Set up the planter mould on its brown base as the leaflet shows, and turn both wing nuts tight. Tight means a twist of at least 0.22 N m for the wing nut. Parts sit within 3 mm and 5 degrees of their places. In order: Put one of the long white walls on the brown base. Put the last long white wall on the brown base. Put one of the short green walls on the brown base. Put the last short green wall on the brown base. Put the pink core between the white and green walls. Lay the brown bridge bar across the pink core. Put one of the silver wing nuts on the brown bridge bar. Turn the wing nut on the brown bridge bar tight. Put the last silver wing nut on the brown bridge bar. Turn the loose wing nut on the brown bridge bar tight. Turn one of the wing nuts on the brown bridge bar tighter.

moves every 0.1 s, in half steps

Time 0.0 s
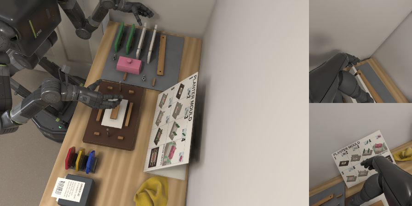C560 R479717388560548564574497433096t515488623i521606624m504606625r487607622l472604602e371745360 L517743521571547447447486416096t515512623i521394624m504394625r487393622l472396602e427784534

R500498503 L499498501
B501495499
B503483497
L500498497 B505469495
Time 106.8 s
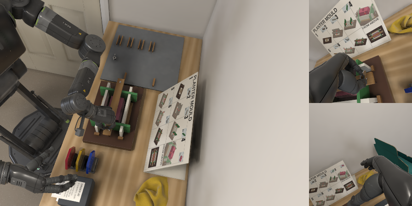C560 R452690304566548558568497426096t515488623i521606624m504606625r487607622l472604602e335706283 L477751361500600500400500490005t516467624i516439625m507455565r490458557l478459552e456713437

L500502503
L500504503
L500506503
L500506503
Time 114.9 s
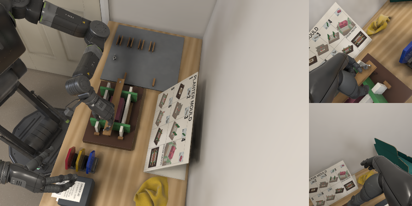C560 R452690304566548558568497426096t515488623i521606624m504606625r487607622l472604602e335706283 L474752367500600501409500541025t515483624i515430624m507456574r490459566l479461559e460712456

L510498461i499492501e501492463
L493498460i499493501e498496460
L475498468
L464496479i500497500
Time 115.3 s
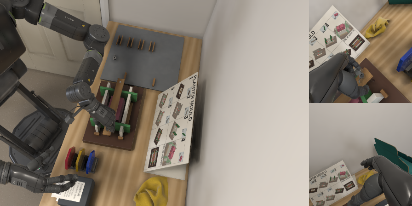C560 R452690304565548558568497426096t515488623i521606624m504606625r487607622l472604602e335706283 L474752360500600501409500541030t515483624i514421626m507456574r490459566l479461559e460711449

L459498495i501499500
L459498509i501501500
L467498526i502503500
L475500537i502505500
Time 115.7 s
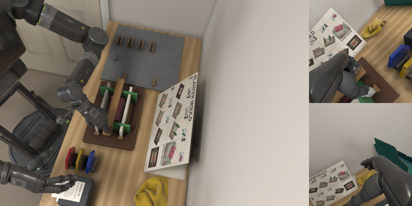C560 R452690304566548558568497426096t515488623i521606624m504606625r487607622l472604602e335706283 L466752360500600500409500541032t515483624i514417626m507456574r490459566l479461559e459713449

L492500544i501507499
L507498543i500508499
L524498538i500508499
L536498527i499504500
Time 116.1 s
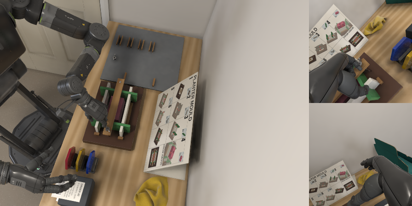C560 R451690304566548558568497426096t515488623i521606624m504606625r487607622l472604602e335706283 L467752367500600500409500542028t515483624i516426625m507456574r490459566l479461559e459713456

L544500511
L543500496i498498501e506486497
L535500478i498496501
L521500467i499494501
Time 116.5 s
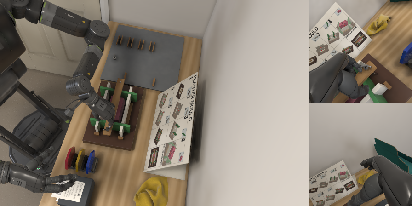C560 R452690304565548558568497426096t515488623i521606624m504606625r487607622l472604602e335706283 L474752367500600500409500541026t515483624i515429625m507456574r490459566l479461559e460711456

L503500462i499494500
L490498466i500494500
L488496478i500495500
hold
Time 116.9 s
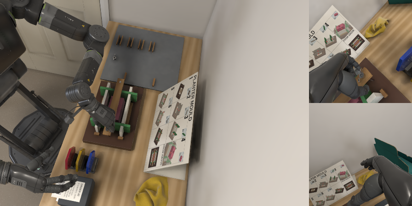C560 R452690304565548558568497426096t515488623i521606624m504606625r487607622l472604602e335706283 L474752360500600501409500541029t515483624i514422625m507456574r490459566l479461559e460712449

Li501499500
L499498501i501501500
hold
L499496501t499502500i501500500
L501494504t500502500
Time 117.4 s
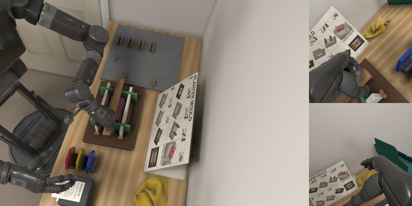C560 R452690304566548558568497426096t515488623i521606624m504606625r487607622l472604602e335706283 L474752360500600500409500541031t515484624i514419625m507456574r490459566l479461559e460712449

L501486504
L500476506t500501500i501502500
L504464510499500499500
L515454519497498497500
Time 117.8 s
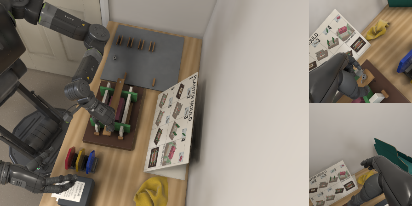C560 R452690304566548558568497426096t515488623i521606624m504606625r487607622l472604602e335706283 L475747361501600500409501541032t515485624i516421625m507456574r490459566l479461559e460710450

L530452535493496493500t500494500i500505500
L544460552492494488500t500489500i500510500e512480557
L562472571488492484500t500497500i500503500e508484578
L573486580486490483500t500493499i500507499m500500497r500500497l500500498e499492592
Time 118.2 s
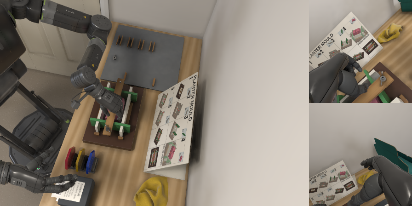C560 R452690304565548558568497426096t515488623i521606624m504606625r487607622l472604602e335706283 L485740371509599493407511536022t515478624i516427625m507456574r490459566l479461559e462706460

L577496587485488481500t500498500i500504500m499500500r500501500l500500501e490498597
L575500591488488481500t500497500l500500501e484498597
L571504596489486483500i500501500m500500501r500500501l500500501e480496593
L565504598492486486500t500494499i500506499m500500498r500499498l500500498e478492587
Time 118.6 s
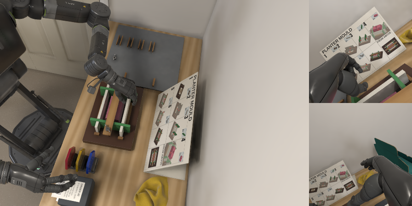C560 R452690304565548558568497426096t515488623i521606624m504606625r487607622l472604602e335706283 L501741389522597487407525526016t515475624i516432625m506456574r490460566l479461560e460706480

L559506601495486486500t500499500i500501500m500500501r500499500l501500500e475488584
L552508602498486489500t500496499i500504499m500500499r500500499l500500499e472486578
L542512606499486490500t500502501i499498501m500500501r500500502l500500501e468484574
L531518608500484494500i499498500m500500501e465482574
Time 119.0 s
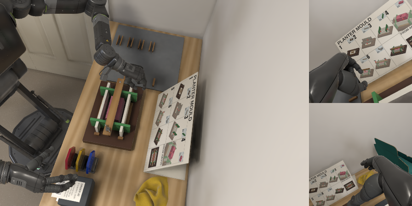C560 R452690304565548558568497426096t515488623i521606624m504606625r487607622l472604602e335706283 L511743410531594488407532517013t515473624i515433625m506456573r490460565l478461559e454703496

L515520609502484496500r500500501e464478570
L501524612503484500500
L487526609504484504500
L474530607504484507500
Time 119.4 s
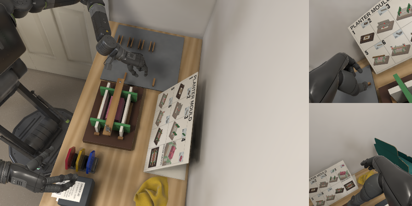C560 R452690304565548558568497426096t515488623i521606624m504606625r487607622l472604602e335706283 L511748432531595493405531507015t515474625i515432625m506456574r490460566l478461560e446698510

L463532604504486510500
L452534600504486513500
L443534594504486516500
L438536591504486519500
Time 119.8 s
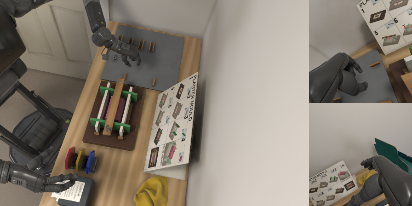C560 R452690304565548558568497426096t515488623i521606624m504606625r487607622l472604602e335706283 L501755452523597498403523498015t515474625i515432625m506456574r490460566l478461560e437690521

L434534587504488519500
L429536586501490518500
L428538584499490520500
L428538578499490520500
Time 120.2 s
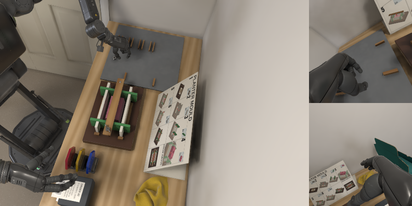C560 R452690304566548558568497426096t515488623i521606624m504606625r487607622l472604602e335706283 L486763470510600499401510491015t515474625i515432625m506456574r490460566l478461560e428679529

L434538570501490518500
L446538556501492516500
L462534541500494511500
L478526523
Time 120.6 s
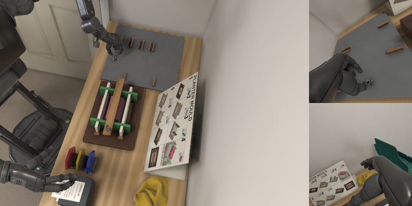C560 R452690304566548558568497426096t515488623i521606624m504606625r487607622l472604602e335706283 L476771480501600499401501486015t515474625i515432625m506456574r490460566l478461560e424672531

L490516510500498503500
L497506503
hold
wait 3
L500498497
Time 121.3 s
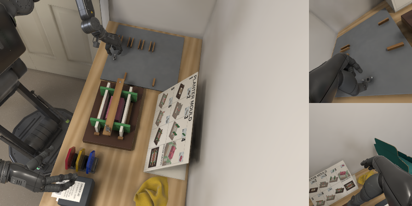C560 R452690304566548558568497426096t515488623i521606624m504606625r487607622l472604602e335706283 L475772481500600499401500485015t515474625i515432625m506456574r490460566l478461560e424672531

L500498494
hold
hold
hold
L500504500
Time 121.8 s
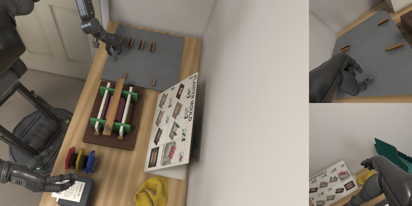C560 R452690304566548558568497426096t515488623i521606624m504606625r487607622l472604602e335706283 L476772481500600499401500485015t515474625i515432625m506456574r490460566l478461560e424672531

L499510499
L497520500503500500500
L496524498
L497526500
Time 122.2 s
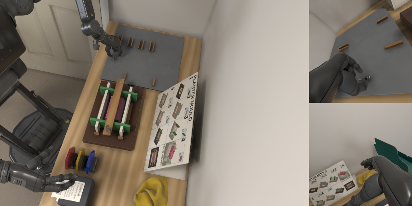C560 R452690304566548558568497426096t515488623i521606624m504606625r487607622l472604602e335706283 L475776481500600500401500485015t515474625i515432625m506456574r490460566l478461560e425675530

L500524500
L500520500
L499512499
hold
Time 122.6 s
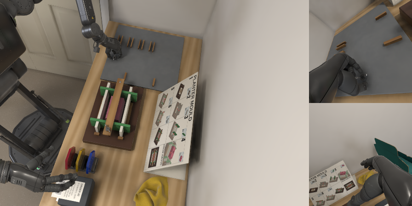C560 R452690304566548558568497426096t515488623i521606624m504606625r487607622l472604602e335706283 L475780481500600500401500485015t515474625i515432625m506456574r490460566l478461560e426678530

hold
Lt500496500i500501501
Lt500493500i500504501
L501500499i500505500
Lt500494500i501508500
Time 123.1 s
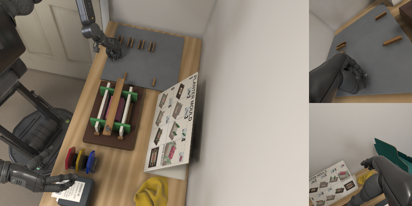C560 R452690304566548558568497426096t515488623i521606624m504606625r487607622l472604602e335706283 L475780481500600500401500485009t515469625i515434626m506456574r490460566l478461560e427678530

Lt500495499i501508499
Lt500495500i501507500
Lt500497499i500505499
Lt501493498i501509497m500500498r500500498l500500498
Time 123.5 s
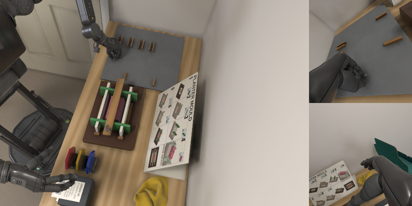C560 R452690304566548558568497426096t515488623i521606624m504606625r487607622l472604602e335706283 L475780481500600500401501485005t515466625i515438627m506456574r490460566l478461560e427678530

Lt501492497i501510497m500500497r500500497l501500497
Lt501490497i502510497m500500497r500500497
Lm500500497r500500497l501499497
Lt501491498m500500497r500500497
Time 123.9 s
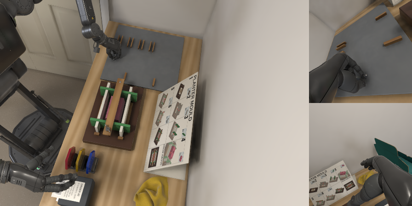C560 R452690304566548558568497426096t515488623i521606624m504606625r487607622l472604602e335706283 L475780481500600501401500485004t515466625i516439626m506456571r490460563l479461556e427678530

Lm500500497r500500497l500500498
Lm500500497r500500497l500500498
L499494499
L499484499m500500497r500499498l500499498
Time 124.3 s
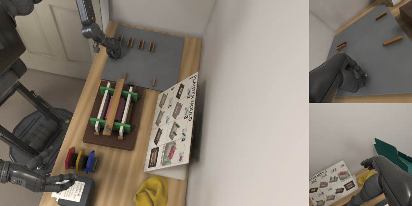C560 R452690304566548558568497426096t515488623i521606624m504606625r487607622l472604602e335706283 L475780481500600500401500485004t515466625i516439626m506456568r490460559l479460554e426678530

L503464494500502500500
L509446489500506497500
L516432476502514496500m500499498r499499499
L525428463502522493500
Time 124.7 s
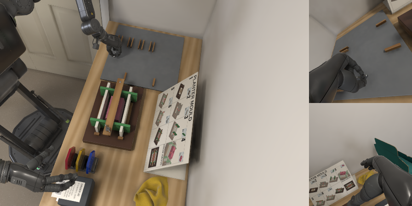C560 R452690304566548558568497426096t515488623i521606624m504606625r487607622l472604602e335706283 L477771479502600501401502490004t515466625i516439626m506456565r490459558l478459552e424673531

L535428450502530493500
L540434443503534492500
L540440438503538492500
L535446435502538493500
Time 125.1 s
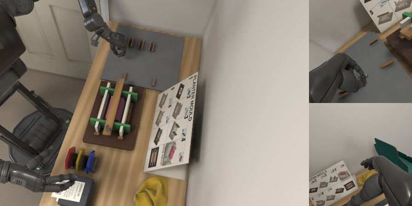C560 R452690304566548558568497426096t515488623i521606624m504606625r487607622l472604602e335706283 L484757468507600502401507512004t515466625i516439626m506455564r490458557l478459552e424672531

L530450433500540494500
L526456431502540496500
L520462431500540497500
L513470430501538499500
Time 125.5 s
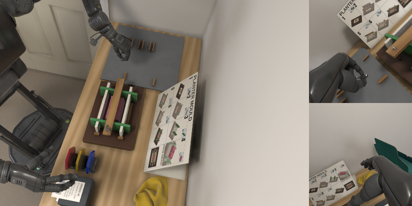C560 R452690304566548558568497426096t515488623i521606624m504606625r487607622l472604602e335706283 L490750456510599500407509536004t515466625i516439626m506455564r490458557l478459552e427676529

L506476428501538501500t502491497r500499500l500499500
L501482425503540503500
L494488426501540504500e536536471
L491494426501538507500e541534464
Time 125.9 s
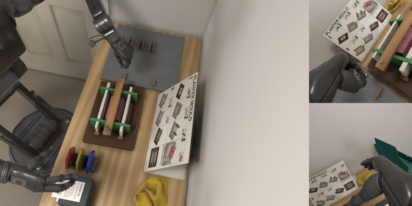C560 R452690304566548558568497426096t515488623i521606624m504606625r487607622l472604602e335706283 L491745439508600499422507562004t515466624i516439626m506455564r490458557l478458552e434684525

L488500429503536509500
L485508434504532510500
L486514447503526509500
L490518463500518506500
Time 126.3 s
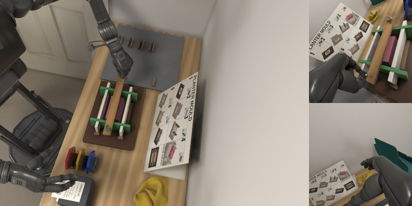C560 R452690304565548558568497426096t515488623i521606624m504606625r487607622l472604602e335706283 L488747426501600500438501578004t516466624i516439626m506455564r490457558l478458552e441691517

L494520479500512503500
L496518490
L497512500
hold
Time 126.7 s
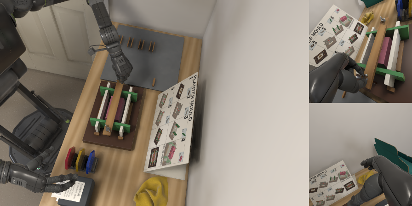C560 R452690304565548558568497426096t515488623i521606624m504606625r487607622l472604602e335706283 L487751423500600500442500581004t516466624i516439626m506455564r490457558l478458552e443694515

L499500501
hold
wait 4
L497498503
hold
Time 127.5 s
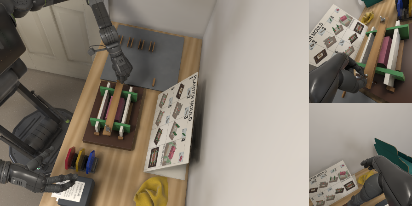C560 R452690304565548558568497426096t515488623i521606624m504606625r487607622l472604602e335706283 L487751424500600500442500581004t516466624i516439626m506455564r490457558l478458552e443693515

hold
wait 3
L499502501
L499504501
L499506501
